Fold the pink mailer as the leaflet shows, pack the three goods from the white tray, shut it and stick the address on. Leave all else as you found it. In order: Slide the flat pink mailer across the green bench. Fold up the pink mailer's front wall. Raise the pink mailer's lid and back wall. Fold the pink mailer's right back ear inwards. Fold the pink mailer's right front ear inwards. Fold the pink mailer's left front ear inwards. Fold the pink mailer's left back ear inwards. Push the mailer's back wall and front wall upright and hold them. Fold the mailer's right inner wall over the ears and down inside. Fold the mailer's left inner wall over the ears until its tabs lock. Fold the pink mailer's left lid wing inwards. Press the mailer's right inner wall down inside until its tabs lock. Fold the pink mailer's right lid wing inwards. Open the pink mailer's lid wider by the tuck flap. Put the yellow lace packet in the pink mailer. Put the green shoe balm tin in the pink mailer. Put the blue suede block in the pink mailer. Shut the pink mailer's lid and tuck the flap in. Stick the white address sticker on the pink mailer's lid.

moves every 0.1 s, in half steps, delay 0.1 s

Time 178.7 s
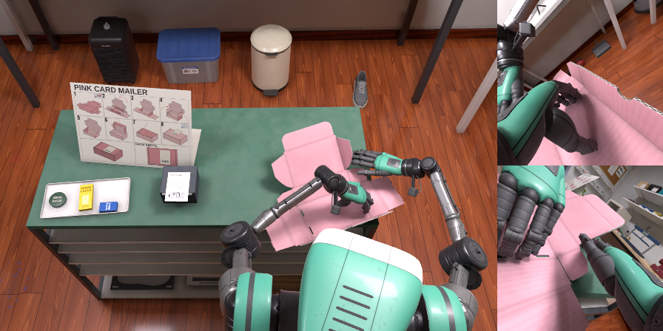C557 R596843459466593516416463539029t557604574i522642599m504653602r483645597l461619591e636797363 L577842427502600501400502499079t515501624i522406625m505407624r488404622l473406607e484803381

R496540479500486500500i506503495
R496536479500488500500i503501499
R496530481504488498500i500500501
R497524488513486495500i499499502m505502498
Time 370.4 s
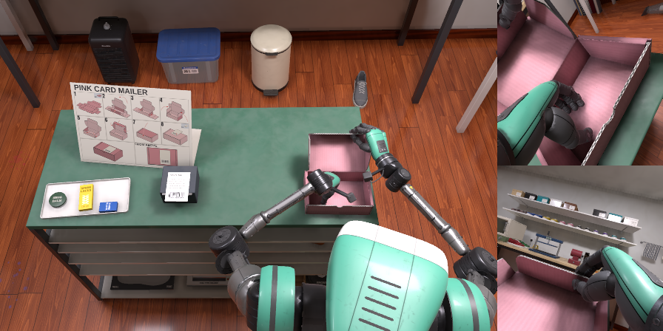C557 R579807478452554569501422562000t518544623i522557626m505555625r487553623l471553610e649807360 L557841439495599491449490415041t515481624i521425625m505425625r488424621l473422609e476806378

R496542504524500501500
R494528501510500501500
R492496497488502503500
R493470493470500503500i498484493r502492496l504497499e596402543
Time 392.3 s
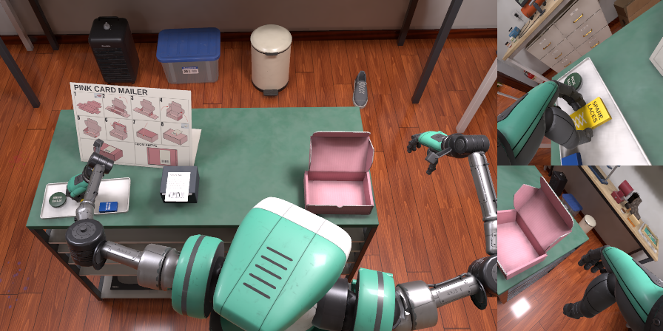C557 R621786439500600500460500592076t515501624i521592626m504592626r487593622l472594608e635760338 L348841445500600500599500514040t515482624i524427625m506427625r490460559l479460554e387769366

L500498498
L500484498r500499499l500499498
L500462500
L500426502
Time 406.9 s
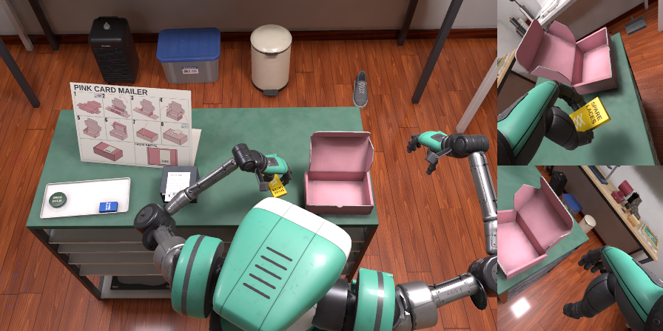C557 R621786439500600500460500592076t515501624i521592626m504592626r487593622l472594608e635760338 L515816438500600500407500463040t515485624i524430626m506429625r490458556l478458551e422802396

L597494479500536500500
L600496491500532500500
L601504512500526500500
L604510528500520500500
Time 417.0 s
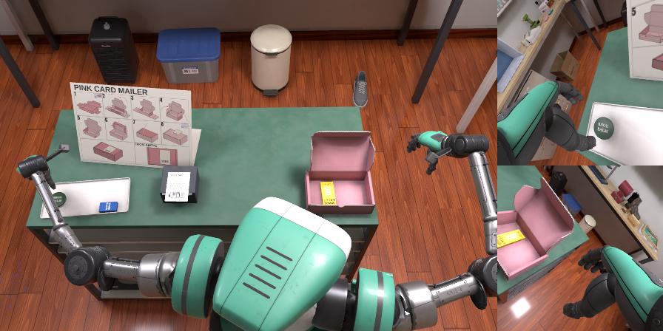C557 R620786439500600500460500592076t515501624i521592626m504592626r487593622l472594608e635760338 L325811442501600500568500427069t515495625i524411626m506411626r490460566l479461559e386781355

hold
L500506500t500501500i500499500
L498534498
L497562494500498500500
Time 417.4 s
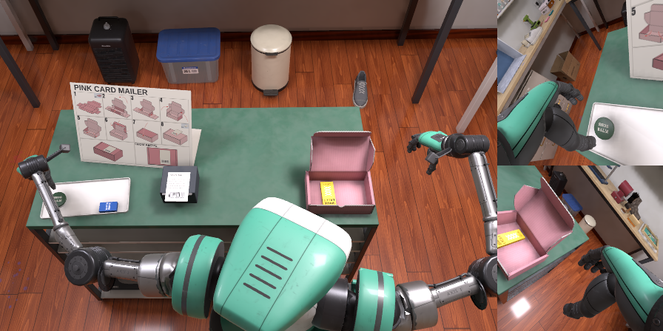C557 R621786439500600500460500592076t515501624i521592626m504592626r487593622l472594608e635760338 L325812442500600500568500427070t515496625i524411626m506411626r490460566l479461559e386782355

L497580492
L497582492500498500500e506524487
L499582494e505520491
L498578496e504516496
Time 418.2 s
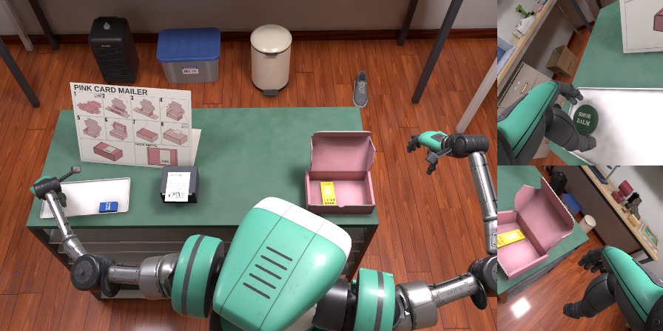C557 R621786439500600500460500592076t515501624i521592626m504592626r487593622l472594608e635760338 L324839441500600500570500428070t515496625i524410626m506411626r490460566l479461559e388789353

L500516500
hold
hold
hold
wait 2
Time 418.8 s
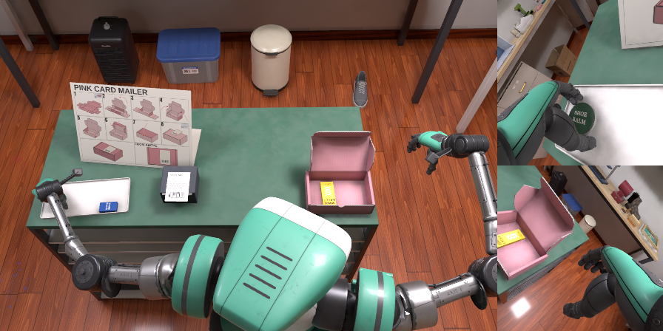C557 R621786439500600500460500592076t515501624i521592626m504592626r487593622l472594608e635760338 L324842441500600500570500428070t515496625i524410626m506411626r490460566l479461559e388790353

hold
L498498498
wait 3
Lt500499500i500502500m500503500
Lt500497500i500504500m500505500
hold
Lt500497500i500504500m500505500
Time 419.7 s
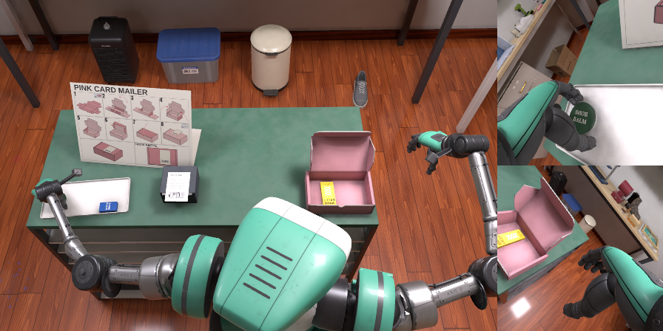C557 R621786439500600500460500592076t515501624i521592626m504592626r487593622l472594608e635760338 L324842440500600500570500428068t515495625i524412626m506413626r490460566l479461559e388790353

Lt500497500i500504500m500505500
Lt500497500i500504500m500505500
Lt500497500i500504500m500506500
Lt500497500i500505500m500506500
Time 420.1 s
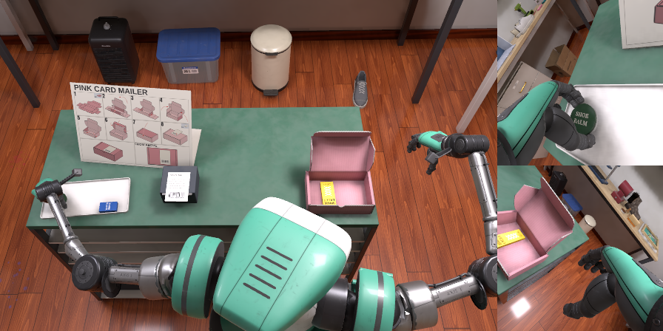C557 R621786439500600500460500592076t515501624i521592626m504592626r487593622l472594608e635760338 L324842440500600500570500428059t515492625i524417626m506419626r490460566l479461559e388790353

Lt500501500i500505500m500501500
Li500505500
Li500505500
Lt500501500i500505500
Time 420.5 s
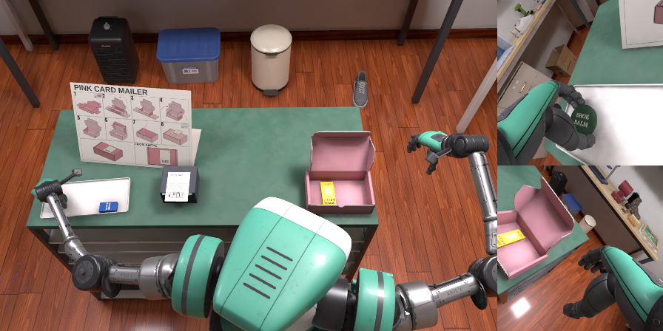C557 R621786439500600500460500592076t515501624i521592626m504592626r487593622l472594608e635760338 L324842440500600500570500428055t515492625i524423626m506421626r490460566l479461559e388790353

Lt500498500i500501500m500502499
Lt501492500i500502500m500504499r500500499l500499499
Lt501487499i500503499m500506498r500500497l501500497
Li499505499
Lt500488499i499507499m500507499r500500497l501500497
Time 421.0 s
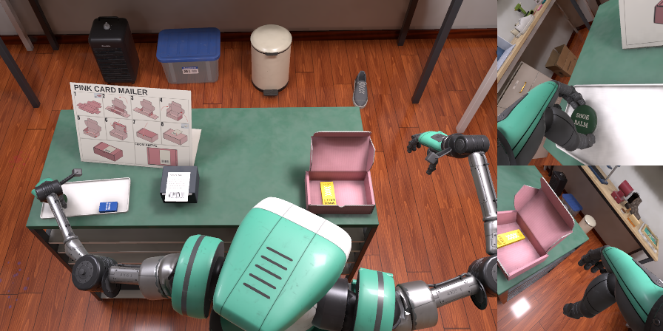C557 R621786439500600500460500592076t515501624i521592626m504592626r487593622l472594608e635760338 L324842440500600500570500428052t515491625i524424626m506423625r490460564l479461558e388790353

Lt500488499i499508499m500508499r500500497l501500497
hold
Lm500507499r500500497l500500498
hold
Li499506499r500499497l500499498
hold
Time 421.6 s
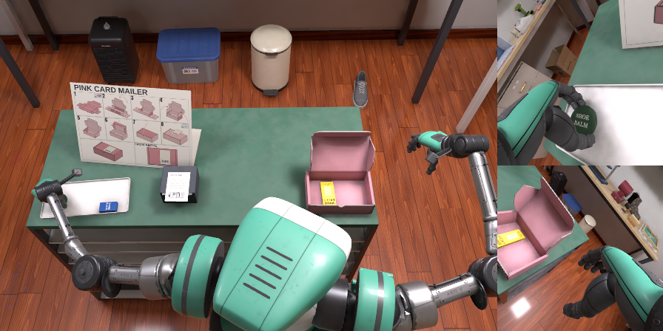C557 R621786439500600500460500592076t515501624i521592626m504592626r487593622l472594608e635760338 L324842440500600500570500428051t515491624i524426626m506424625r490460560l479461554e388790353

hold
L500482500r500499498l500499499
L502460500
L502426502
L500402500r499499499l500499499
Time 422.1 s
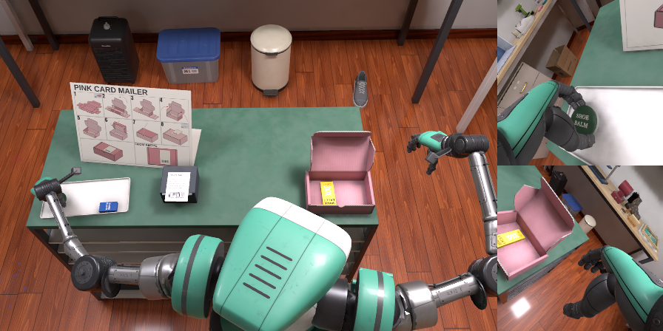C557 R620786439500600500460500592076t515501624i521592626m504592626r487593622l472594608e635760338 L324839440500600500570500428051t515491624i523426626m506424626r490459557l479459552e388790353

L500386500
L506390501500502500500
L533414510502510498500
L564446517505518494500
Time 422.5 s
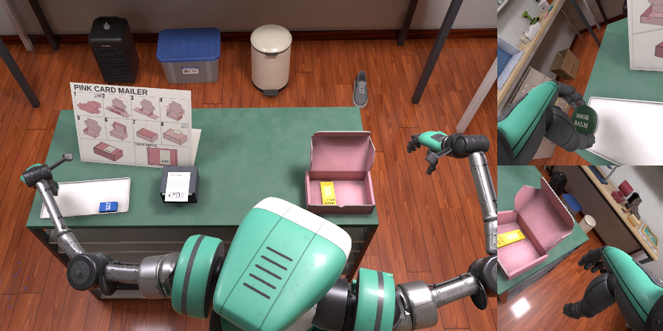C557 R621786439500600500460500592076t515501624i521592626m504592626r487593622l472594608e635760338 L324818440500600501569500428051t515491624i523426626m506424626r490458556l478458551e386785353

L590474522507528493500e504522480
L604488526509532491500e506528479
L610494527511534491500e508530481
L610496527511534491500e510528485
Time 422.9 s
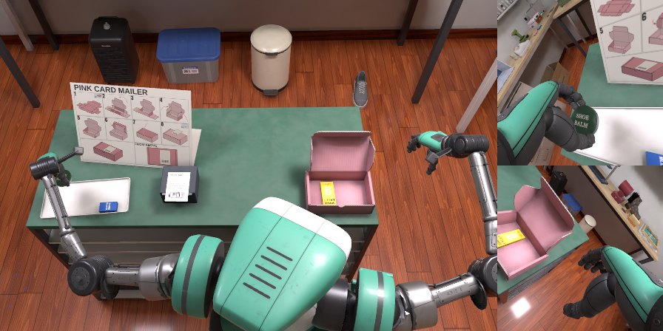C557 R621786439500600500460500592076t515501624i521592626m504592626r487593622l472594608e635760338 L340810445504600505556502417051t515491624i523426626m506424626r490458556l478458551e387788350

L610496527511534489500
L612496527509536489500
L611496529509536489500
L611496529511534491500
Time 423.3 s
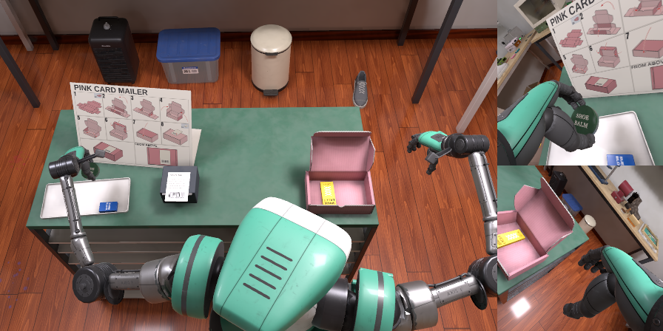C557 R621786439500600500460500592076t515501624i521592626m504592626r487593622l472594608e635760338 L362808450511599511535506407051t515491624i523426626m506424626r490458556l478458551e389793348

L611496529511534489500
L612496527511534489500e503506506
L609496529511536489500
L609496529511534491500
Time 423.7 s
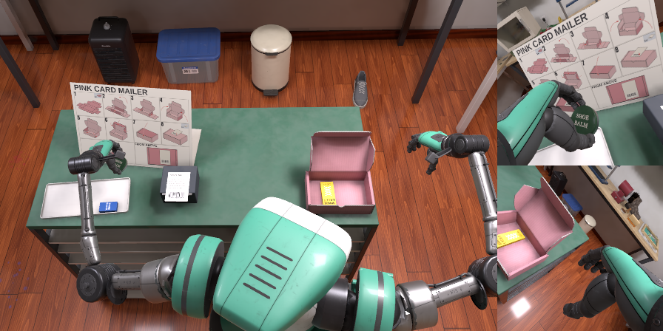C557 R621786439500600500460500592076t515501624i521592626m504592626r487593622l472594608e635760338 L385807456520597514513512402051t515491624i523426626m506424626r490458556l478458551e390796349

L609494529511534491500
L609494529511534489500
L609496529511536489500
L610496527511534491500e499488530
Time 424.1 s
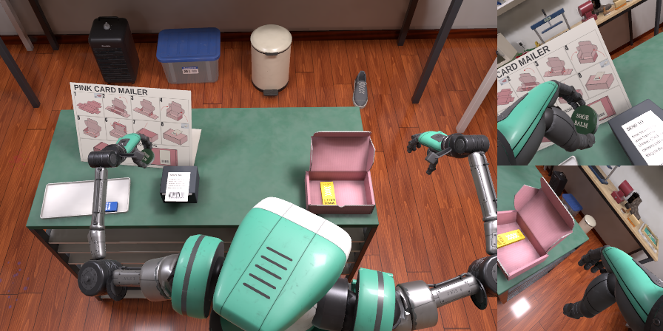C557 R621786439500600500460500592076t515501624i521592626m504592626r487593622l472594608e635760338 L407806462528595515490519402051t515491624i523426626m506424626r490458556l478458551e390796353

L611498517509532493500e497484526
L612500505507528495500
L612502491504522500500
L611506478501516508500
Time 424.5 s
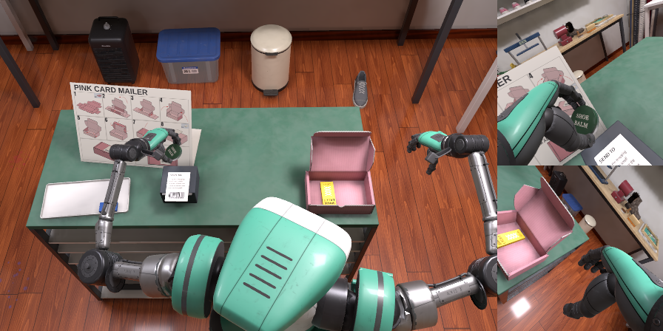C557 R621786439500600500460500592076t515501624i521592626m504592626r487593622l472594608e635760338 L430805465536592514469526408051t515491624i523426626m506424626r490458556l478458551e390793359

L610508468499514512500
L611510464499512510500
L611510464499512510500e491450525
L609508464499512510500e494446534
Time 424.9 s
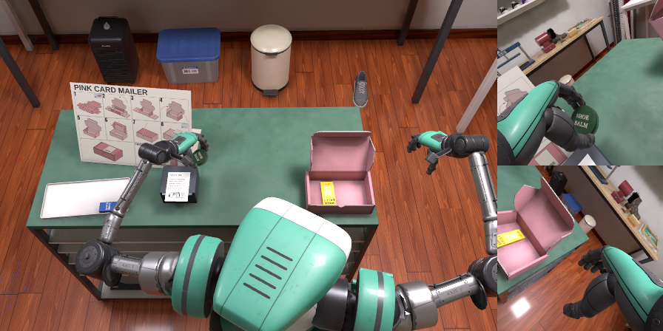C557 R621786439500600500460500592076t515501624i521592626m504592626r487593622l472594608e635760338 L452807460530595510458523412051t515491624i523426626m506424626r490458556l478458551e389788362

L605508464499512512500e511480546
L605508464499512510500
L611508464499512510500
L611508464497512512500
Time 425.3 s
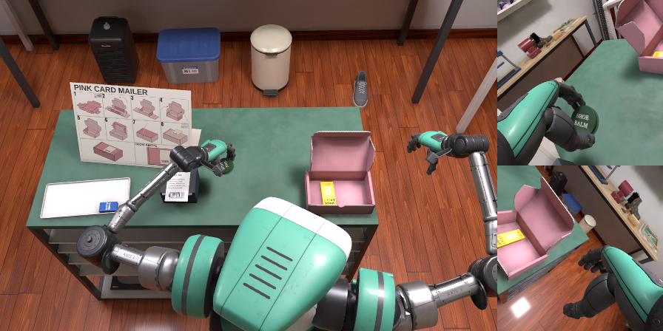C557 R621786439500600500460500592076t515501624i521592626m504592626r487593622l472594608e635760338 L474809452523597507449518416051t515491624i523426626m506424626r490458556l478458551e391784370

L611506464499512512500
L611506464499512512500
L611508464499512512500
L609508464499514512500
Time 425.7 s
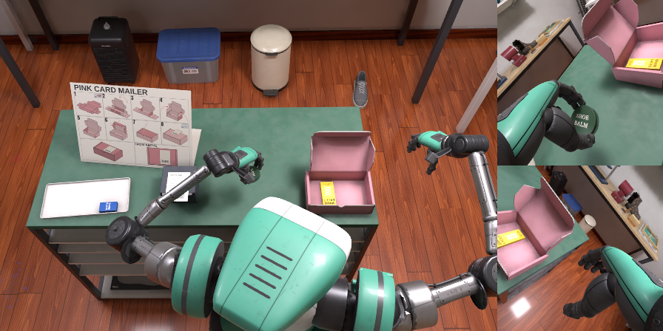C557 R621786439500600500460500592076t515501624i521592626m504592626r487593622l472594608e635760338 L496811445515599504441512420051t515491624i523426626m506424626r490458556l478458551e406798384

L609508464499514510500
L609508464499512512500
L609508466499512512500
L610508468499512512500e603500548
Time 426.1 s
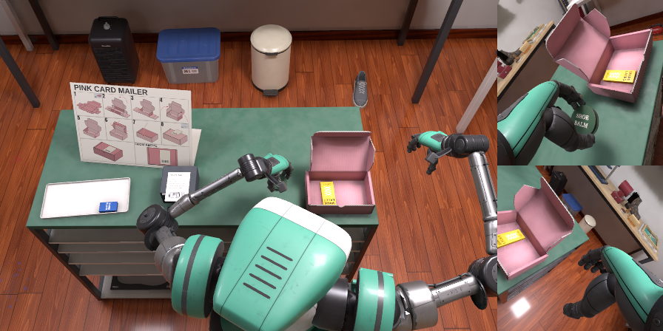C557 R621786439500600500460500592076t515501624i521592626m504592626r487593622l472594608e635760338 L518813437506600501433505426051t515491624i523426626m506424626r490458556l478458551e425803396

L611508482499510508500e602494540
L611508501e601492530
L611506519
L610508527
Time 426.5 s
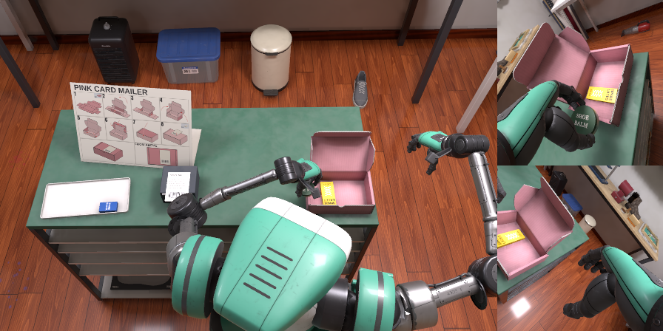C557 R621786439500600500460500592076t515501624i521592626m504592626r487593622l472594608e635760338 L540814434500600500428500431051t515491624i523426626m506424626r490458556l478458551e446803405

L609506531
L607506530
L609506533
L601506530e587458498
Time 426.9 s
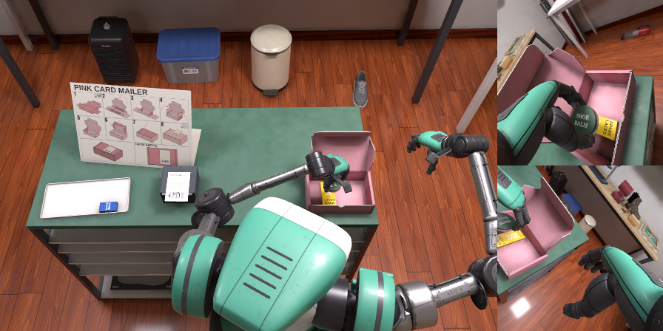C557 R621786439500600500460500592076t515501624i521592626m504592626r487593622l472594608e635760338 L563816439499600499428499431051t515491624i523426626m506424626r490458556l478458551e467799407

L564504519502500498500e552466500
L523500511
hold
hold
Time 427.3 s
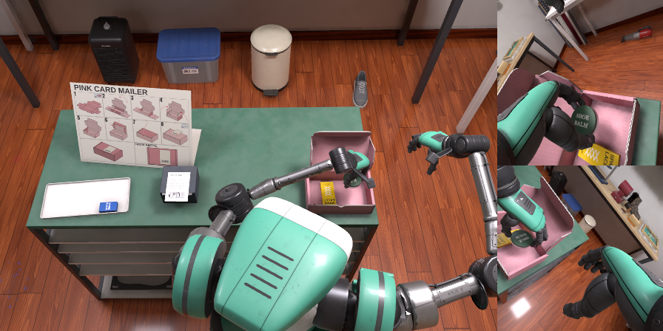C557 R621787439499600500460500592076t515501624i521592626m504592626r487593622l472594608e635760338 L577817442499600500428499431051t515491624i523426626m506424626r490458556l478458551e480792406

L498500500
hold
L502500500t500487499i500506499m500507497r500499499
L502500500
